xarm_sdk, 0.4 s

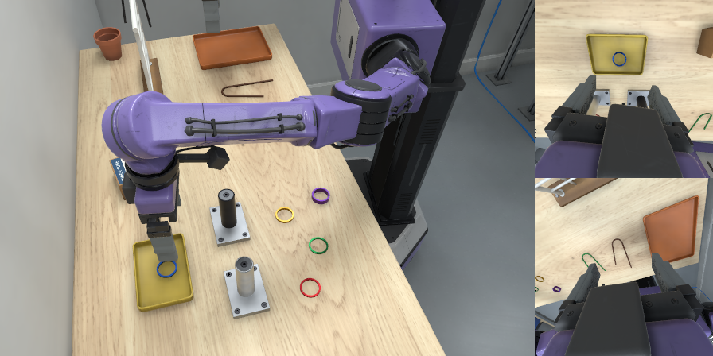R 453 84 191, 0 0 -100, 0 -100 0, 94. L 530 576 108, 1 0 -100, 0 -100 0, 94. Base. Camera 410 998 691, -5 -66 -75, -100 8 0
right.set_servo_cartesian([452.5, 84.0, 191.3, -180.0, 0.0, 0.0])
right.set_gripper_position(850)
left.set_servo_cartesian([529.6, 576.2, 107.7, -179.9, -0.3, 0.0])
left.set_gripper_position(846)
base.move(0.0, 0.0, 0.0)

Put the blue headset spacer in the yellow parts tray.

right.set_servo_cartesian([452.6, 84.4, 191.2, -179.9, 0.0, 0.0])
left.set_servo_cartesian([522.0, 571.2, 121.2, -180.0, 0.0, 0.0])
base.move(0.1, 0.0, 0.0)
